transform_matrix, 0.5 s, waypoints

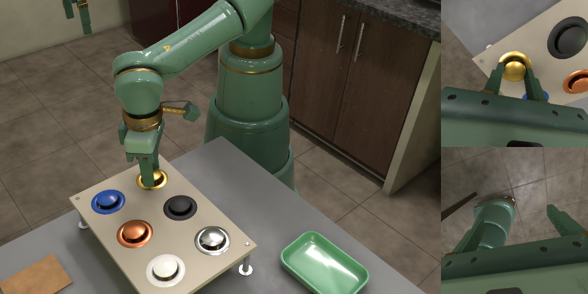R 364 -304 962, 0 0 -100, 0 -100 0, 110. L 468 267 894, 0 1 -100, 65 76 0, 37. Base. Camera 731 845 1481, -46 -61 -64, -81 59 1
right matrix: 1.000 0.000 0.000 0.364 0.000 -1.000 0.001 -0.304 0.000 -0.001 -1.000 0.962; gripper: 0.110
left matrix: -0.758 0.652 -0.004 0.468 0.652 0.758 0.006 0.267 0.007 0.001 -1.000 0.894; gripper: 0.037
base: 0.000 0.000 0.000

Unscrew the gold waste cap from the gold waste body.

left matrix: -0.419 0.908 0.000 0.468 0.908 0.419 0.006 0.267 0.006 0.002 -1.000 0.896; gripper: 0.048
